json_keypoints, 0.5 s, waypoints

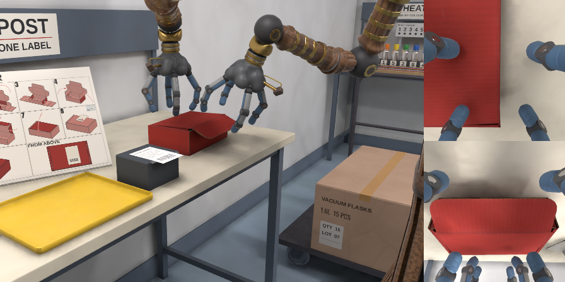R 542 -17 969, 42 3 -91, 61 73 30, 145, tips 0 -83 179, 82 0 179, 0 82 179, -83 0 179. L 758 -8 967, -1 0 -100, 68 73 -1, 111, tips 0 65 179, 68 0 179, 0 -66 179, -64 0 179. Base. Camera -103 1083 1264, 52 -80 -29, -84 -54 0
{"right": {"points": [491.4, -20.5, 1077.8, 492.0, -78.0, 943.9, 592.3, 43.4, 994.3], "thumb": [0.0, -82.7, 179.2], "index": [81.9, 0.5, 179.0], "middle": [-0.1, 82.3, 179.1], "ring": [-82.5, -0.1, 179.4]}, "left": {"points": [759.3, -7.5, 1087.0, 802.5, 40.1, 966.4, 713.0, -55.3, 967.6], "thumb": [0.0, 64.6, 178.9], "index": [68.5, 0.0, 178.6], "middle": [0.0, -65.8, 178.9], "ring": [-64.1, -0.1, 179.1]}, "base": [0.0, 0.0, 0.000]}

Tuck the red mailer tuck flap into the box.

{"right": {"points": [491.7, -21.2, 1077.4, 492.1, -78.9, 943.5, 592.7, 42.9, 994.0], "thumb": [0.0, -82.9, 179.2], "index": [82.3, 0.4, 179.0], "middle": [-0.1, 82.4, 178.9], "ring": [-82.9, -0.1, 179.4]}, "left": {"points": [821.1, -5.8, 1052.8, 859.2, 42.5, 931.0, 771.8, -53.5, 934.9], "index": [64.5, 0.0, 178.6], "middle": [0.0, -64.6, 178.9], "ring": [-64.3, -0.1, 179.1]}, "base": [0.1, 0.0, 0.000]}
